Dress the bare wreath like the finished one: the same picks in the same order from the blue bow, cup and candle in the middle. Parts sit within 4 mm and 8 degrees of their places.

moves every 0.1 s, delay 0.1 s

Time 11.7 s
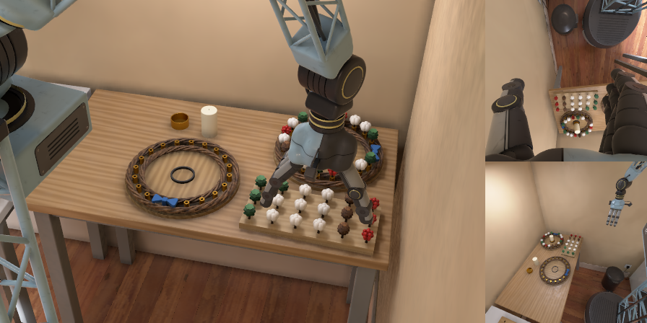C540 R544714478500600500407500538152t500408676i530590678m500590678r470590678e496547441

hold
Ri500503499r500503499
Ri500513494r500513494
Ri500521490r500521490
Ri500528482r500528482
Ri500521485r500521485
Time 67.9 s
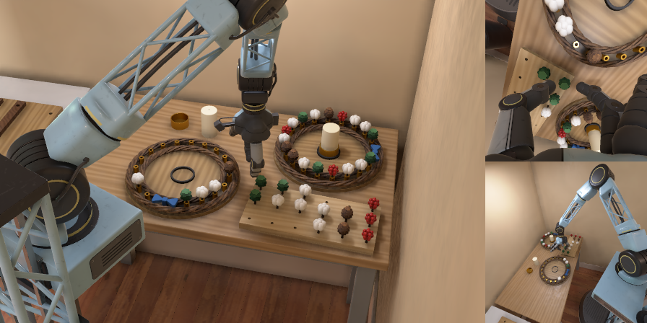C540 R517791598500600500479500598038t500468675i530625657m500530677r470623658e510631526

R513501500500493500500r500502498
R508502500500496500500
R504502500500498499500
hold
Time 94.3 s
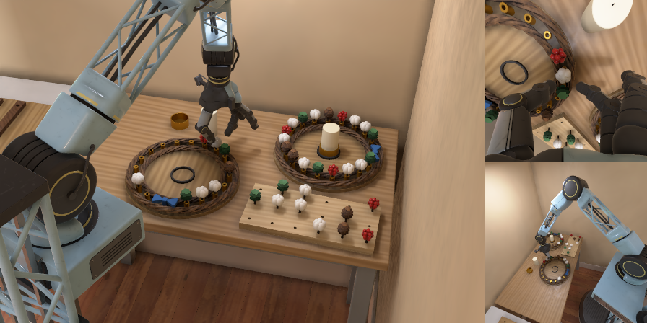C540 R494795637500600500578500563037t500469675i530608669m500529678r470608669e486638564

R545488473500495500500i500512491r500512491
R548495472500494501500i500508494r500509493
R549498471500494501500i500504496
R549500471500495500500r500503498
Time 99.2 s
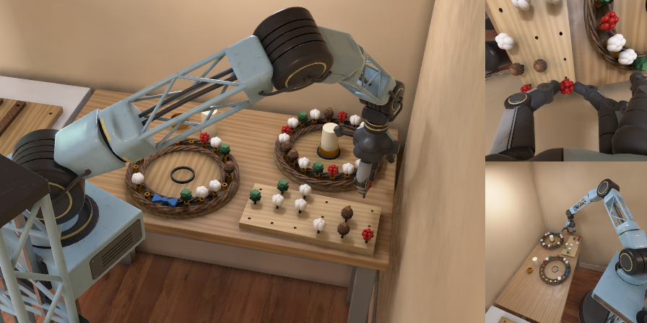C540 R588789580500600500546500589022t500477675i530615664m500523677r470615665e529650508

R445497514i500492505r500492505e483476511
R445499514e483478513
R445500514i500494504r500493504e482480515
R445500514i500494504r500494503e482481516
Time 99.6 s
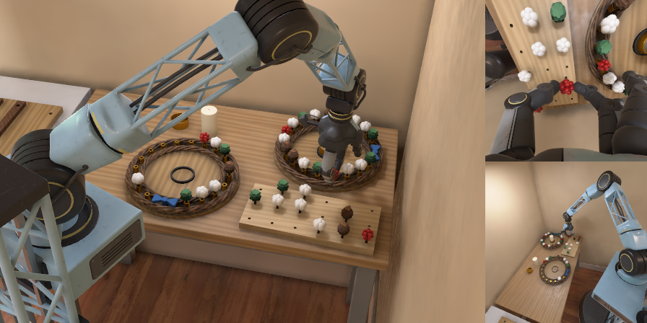C540 R566786585500600500546500589022t500477675i530606670m500523677r470606671e521639512

R444500514i500493504r500494503e482482517
R445500514i500493504r500496502e481483518
R445500513i500494503r500496502e480484520
R445500514e479486521
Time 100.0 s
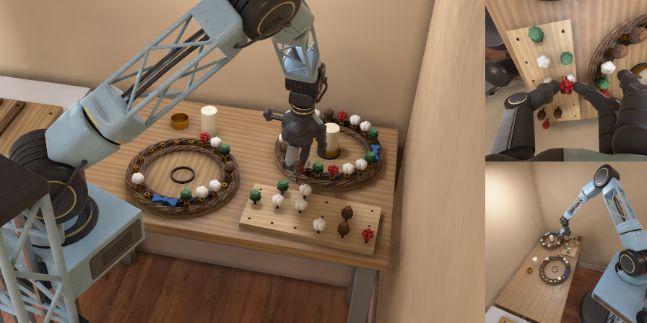C540 R543786591500600500546500589022t500477675i530599674m500523677r470600674e513631520

R445499514e478486521
R445500514e478488522
R445499514r500498501e477488523
R445500514e476490523
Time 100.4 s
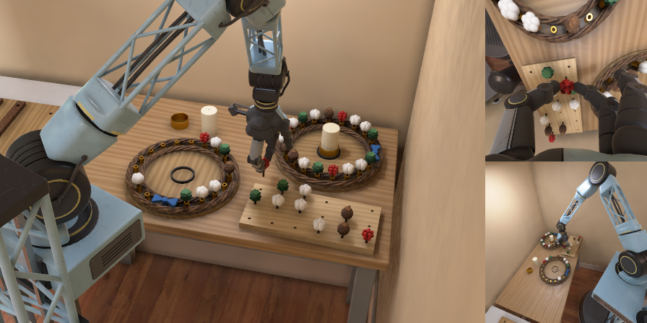C540 R521786596500600500546500589022t500477675i530595676m500523677r470597676e504625529

R445500514e475491523
R445500514e475492524
R445500513e474492524
R445500513e473493524
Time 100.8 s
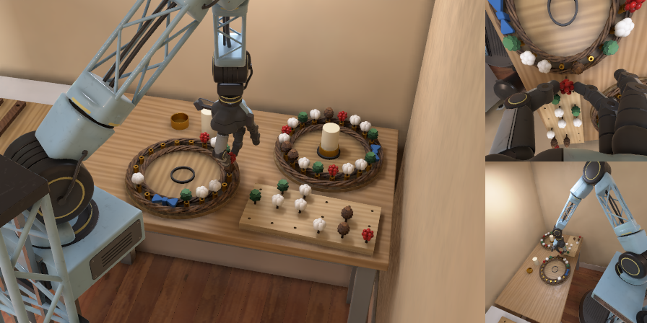C540 R498787602500600500546500589022t500477675i530595676m500523677r470595676e493621538

R445499514e471495524
R445499514e471496523
R446500514e470497523
R446500513e470498523
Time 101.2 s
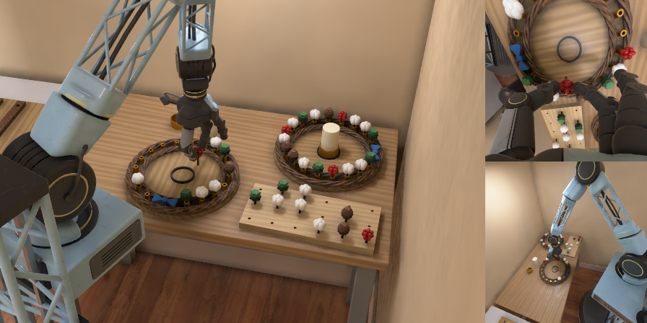C540 R476786608500600500546500589022t500477675i530595676m500523677r470595676e481618548

R445500514e469498522
R445500514e469500522
R445502514e468502522
R447505513e469504523
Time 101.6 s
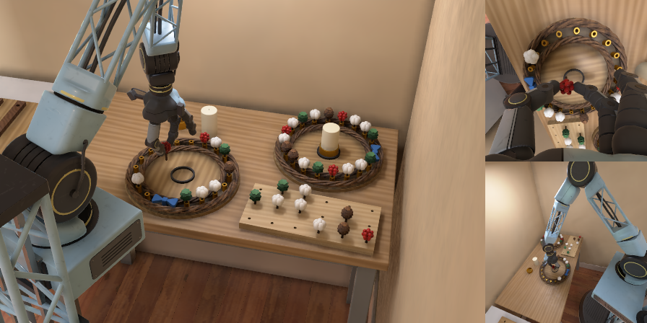C540 R453787613500600500546500589022t500477675i530595676m500523677r470595676e468617557

R455509511e473507522
R467512509e479509520
R482514505500500500500e487510516
R491514502e493510513
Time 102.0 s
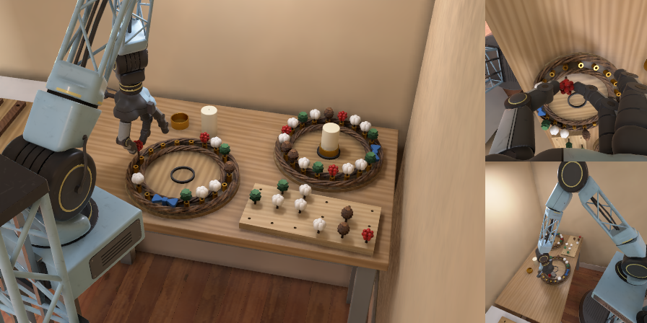C540 R435790618500600500546500589022t500477675i530595676m500523677r470595676e456619566

R497510500e497507508
R500506500e499504504
Re500502501
hold
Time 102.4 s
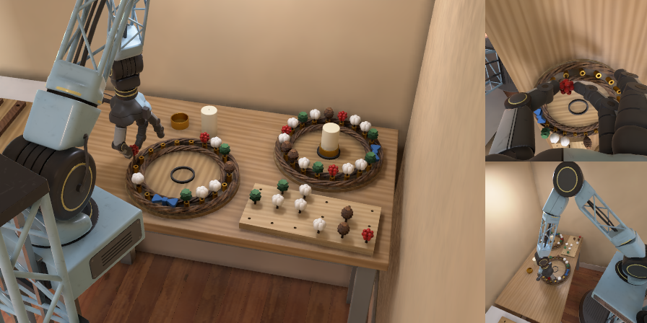C540 R432794619500600500546500589022t500477675i530595676m500523677r470595676e454622570

hold
hold
R500502500
R501505500
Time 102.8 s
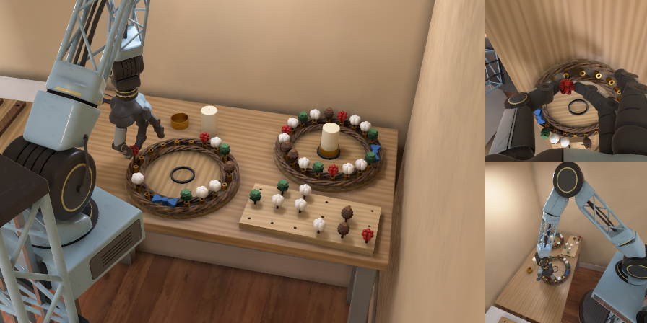C540 R433795619500600500546500589022t500477675i530595676m500523677r470595676e454622570

R501506501
R500506501
R500506500
R500506500
